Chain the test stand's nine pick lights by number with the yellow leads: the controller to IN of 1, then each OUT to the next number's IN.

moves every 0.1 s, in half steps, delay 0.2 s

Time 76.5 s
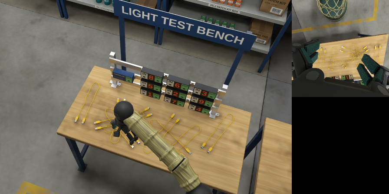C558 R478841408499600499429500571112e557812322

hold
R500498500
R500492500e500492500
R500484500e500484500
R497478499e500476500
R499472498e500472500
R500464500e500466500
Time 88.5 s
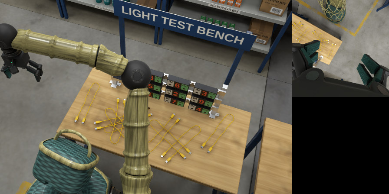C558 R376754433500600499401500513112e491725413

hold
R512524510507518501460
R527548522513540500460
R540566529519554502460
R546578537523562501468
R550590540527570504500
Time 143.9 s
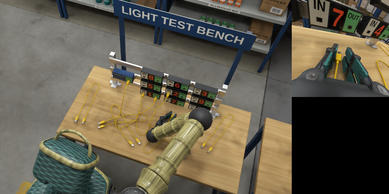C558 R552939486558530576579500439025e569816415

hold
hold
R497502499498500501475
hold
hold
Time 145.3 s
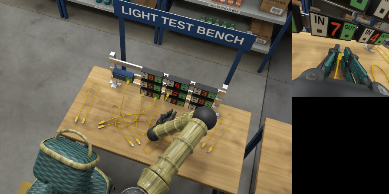C558 R552926484555530578582500442015e576801410

R513398473502476499500e551408429
R515410477502476499500e546416427
R518430500501480497500e534438440
R521452523501486497500e518458461
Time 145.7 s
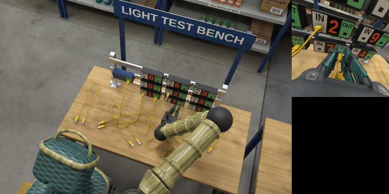C558 R555903479541529587590501457015e587781394

R517476534502492499500e504478487
R513492534
R508500525
R505500513
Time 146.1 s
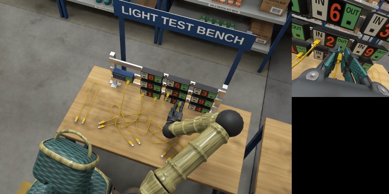C558 R559894483533528590594500466015e589775390

R501498506
R500498504
hold
hold
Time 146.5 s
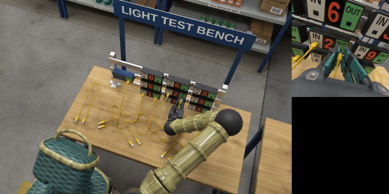C558 R561894486533528590594500466015e588776390

hold
hold
hold
R497498499
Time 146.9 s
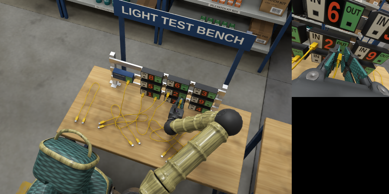C558 R561894487533528590594500466015e588776391

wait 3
R501498502498500501500
R501498506498498501500
R502498508
R502500508497498499500
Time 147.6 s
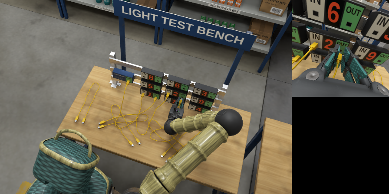C558 R561894487532529590594501466015e588775390

R502500508
R503498510
R503498510
R502500508
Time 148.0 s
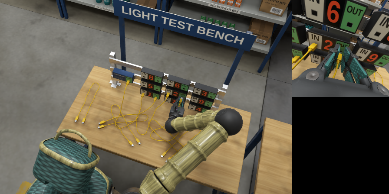C558 R562894489531530590594500467015e588775391

R500500509
R501498511
R502498512
R505498513
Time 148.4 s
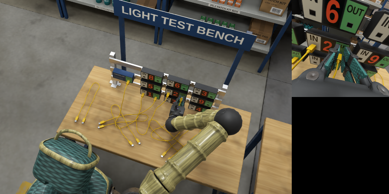C558 R562894491531530590594500467015e588775391

R506498517
R505498518
R506498520
R507498523e492504511
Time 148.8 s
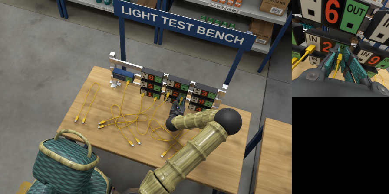C558 R563894492531531590594500467015e587775391

R509498527e489506514
R508498529
hold
R506498520
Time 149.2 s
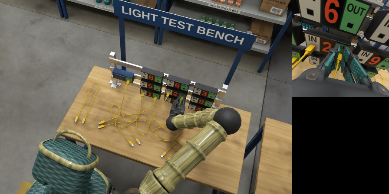C558 R563894493531532589594500467015e586774392

R504498512
R502498508
R499496503
R497496499
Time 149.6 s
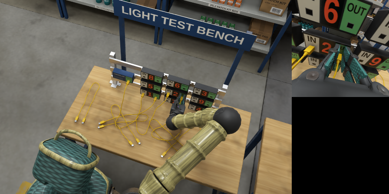C558 R563894493531531590594500467015e587774392

R496496497
R495496496
hold
hold
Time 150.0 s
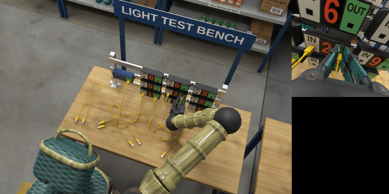C558 R563894493531530590594500467015e587775392

R497496499
R498496501
R499496503
hold
hold
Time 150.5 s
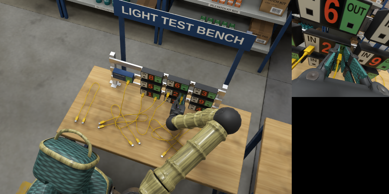C558 R563894493531530590594500467015e587775392

R499498498500500500500
hold
hold
hold
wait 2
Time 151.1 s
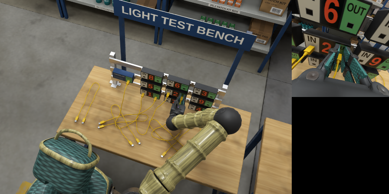C558 R563894493531531590594500467015e587775392

hold
hold
R497498499500500500521
R498498501
R498496501502500499500
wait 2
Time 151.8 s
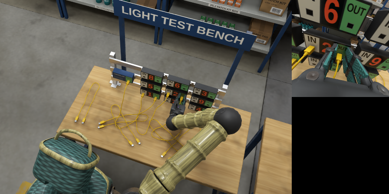C558 R563894493531530590594500467036e587775392

hold
R497498495
R491494478
R484490456
R478488435e518490473
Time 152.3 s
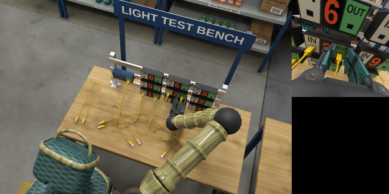C558 R563894492531530590594500467036e588775391

R475496421500498500500e519494472
R478522410500494500500e526514471
R486554408500490500500e528540476
R499584424500486500500e527556486
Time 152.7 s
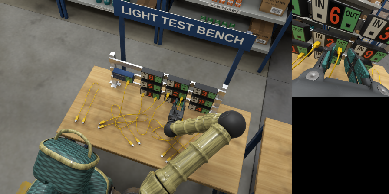C558 R558893477530530591595500469036e592774384

R512598453498484501500e514570502
R523596501498486501500e502564517
R533584537498488501500e489554531
R532570549498492501500e488544529
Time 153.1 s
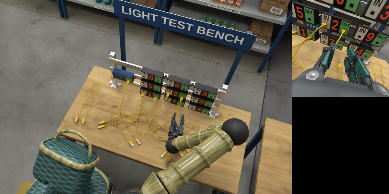C558 R559911464521531593598500478036e596788385

R528556546498494501500e492542520
R523542535499494498500e502540504
R516530528e513536486
R511520517498498501500e510528488
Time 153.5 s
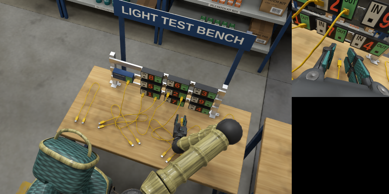C558 R566926474515531594599501484036e594798389

R506510511
R501502506
R500500504
hold
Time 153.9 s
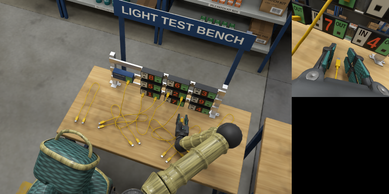C558 R568930477513532594599501486036e595802388

hold
hold
R503516496502500499490
R506534495505500497500
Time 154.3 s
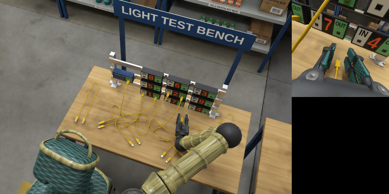C558 R568931478513532594599501486036e595802388

R506536495
R504528498
R500516500501500502500
R497508499
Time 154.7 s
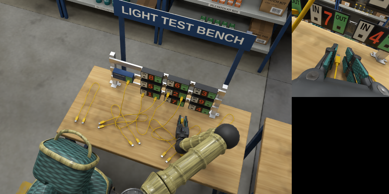C558 R569937477513530595599500486026e594809390

R497502499
R500502500
hold
hold
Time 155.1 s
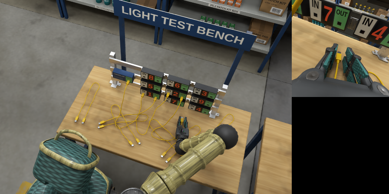C558 R569939477513529595599501486026e594810390

hold
R497500499500500500474
hold
hold
hold
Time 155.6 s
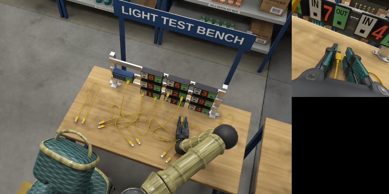C558 R569939477513529595599501486018e594810390

hold
hold
R498472496
R498442492
R492424472500502500500e524442463
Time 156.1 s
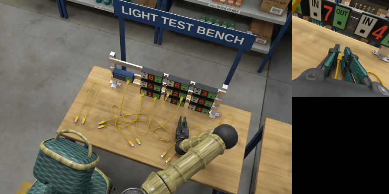C558 R569939477513529595599501486015e595809389

R488418450502504499500e526438455
R485414436502506499500
R485410431502508499500
R487406435502508499500
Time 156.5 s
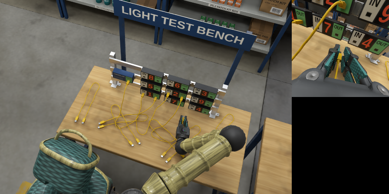C558 R568922469515529594599501484015e601795378

R489400445502508499500e526444424
R498400465502508499500e517438433
R505400484504510498500e512440440
R516404505502510499500e505438448
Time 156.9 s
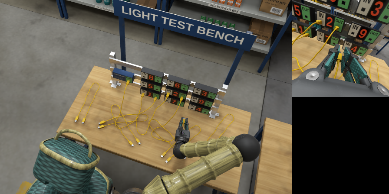C558 R565901455521529593598500478015e607782361

R527406531502512499500e494438467
R534414552502512499500e486442487
R535430563502510499500e482450505
R532448567502508499500e481462519
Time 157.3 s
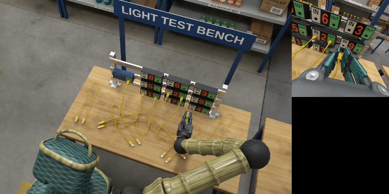C558 R570880459528528592596501470015e606769353

R529468564e482478525
R521484554e486490525
R517494541e490496523
R510496528e493498517
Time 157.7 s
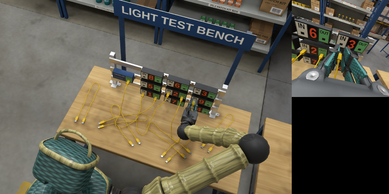C558 R577871473533527591594500466015e602763358

R505498518e495500512
R501500511e497502508
R501498506
hold
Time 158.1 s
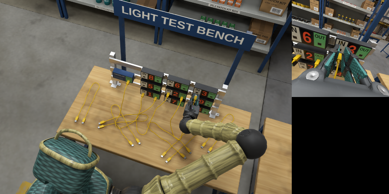C558 R579870479533527591594501466015e601763361

hold
hold
hold
R499500503500502500500
R499500507498502501500
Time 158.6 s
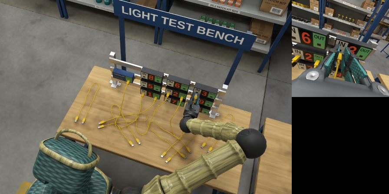C558 R580870479533527591594500466015e601763361

R500500509496502502500
R500498509
R500498509497502499500
R503500510
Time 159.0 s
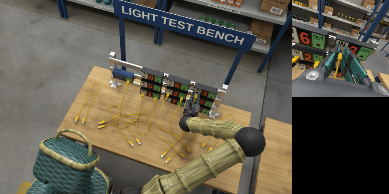C558 R580871481534529590594501465015e600762362

R503500510
R503498510
R502498508
R502498508
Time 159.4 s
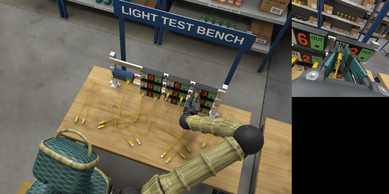C558 R581871483534529589593500464015e599761364

R502500512
R503500514
R506500515
R506500517
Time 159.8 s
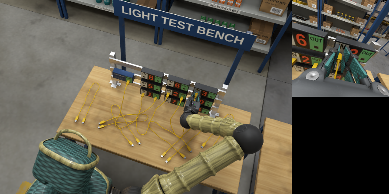C558 R581871485535530589593500464015e599761365

R507500519
R507500523
R509500527
R508500525
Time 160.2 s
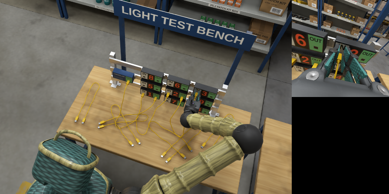C558 R581871485534531589593500464015e599761365

hold
R505498518
R505498513
R502498508
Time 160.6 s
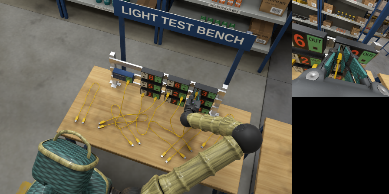C558 R582871486534531589593500464015e598761366

R500498504e499504503
R498498501e499502503
R496498497e500502500
Re502504499
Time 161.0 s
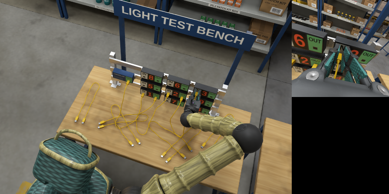C558 R582871486534530589593500464015e598761366

hold
hold
R497496499502500499521
R496496497
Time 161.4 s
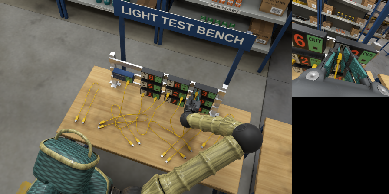C558 R582871486534530589593500464015e599762366

hold
hold
hold
hold
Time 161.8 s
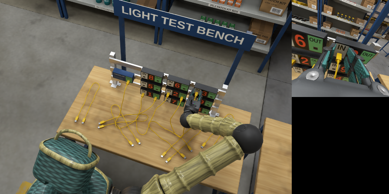C558 R581870485534529589593500464036e599762365

hold
hold
R494496488
R486494469
R482488448499498498500e509486466
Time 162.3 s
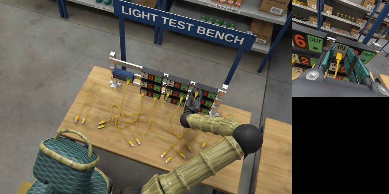C558 R581871485534529589593500464036e599762365

R476484431495494496500e508476455
R476496436487482484500e502466461
R485522454475464465500e484452486
R495540469467450454500e468442508
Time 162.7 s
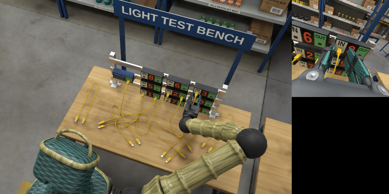C558 R578869475533530590594498466036e601759358

R499546476464446449500
R499544476465444450500
R498542474466442452500
R501544470468442451500e468468525
